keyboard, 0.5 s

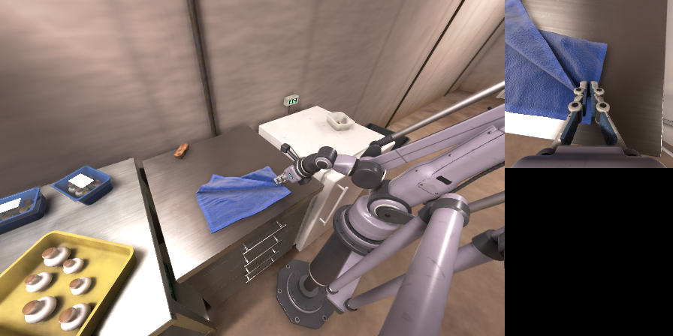R 107 485 449, -38 82 43, 75 0 66, 4. Camera 521, 0 69 73, 100 0 0

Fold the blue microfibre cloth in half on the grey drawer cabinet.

> z48
